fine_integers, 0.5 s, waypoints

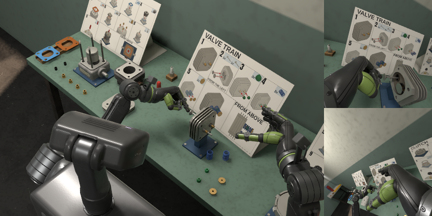R 424 -142 401, 3 97 -22, 100 -3 0, 96, tips 15 -12 123, 21 106 124, 4 106 125, -13 107 122, -28 104 102. L 580 181 113, 13 -81 -57, -99 -16 0, 0, tips 21 -44 80, 17 -48 125, 6 -44 74, -10 -40 66, -22 -39 60. Base. Camera -231 -403 1127, 53 46 -71, 65 -76 0
42390,-14188,40085,-14012,-13527,-11101,9600,1492,-1205,12306,2112,10566,12424,394,10633,12532,-1256,10669,12163,-2816,10436,10223,57956,18075,11318,17913,-15240,9385,0,2138,-4411,8043,1748,-4772,12452,604,-4378,7437,-993,-3997,6645,-2193,-3880,5986,0,0,0

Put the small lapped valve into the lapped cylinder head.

42379,-14195,40088,-14008,-13534,-11110,9600,1492,-1200,12307,2112,10562,12425,393,10631,12533,-1256,10666,12164,-2816,10434,10224,57783,13692,11518,17904,-15228,9414,0,2139,-4401,8037,1753,-4761,12483,606,-4376,7425,-988,-4023,6653,-2196,-3862,6027,-6,0,2
